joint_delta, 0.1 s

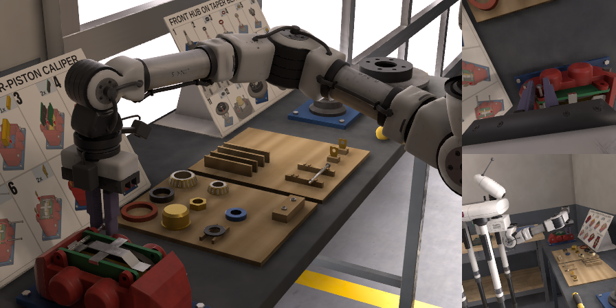R joints 9 104 -89 86 -76 91 -20, 706 322 977, 0 1 -100, -99 -12 0, 18. Torso joints 611. Base. Camera -45 1046 1536, 53 -75 -40, -82 -58 0

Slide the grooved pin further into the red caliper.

R512501503510501500498500
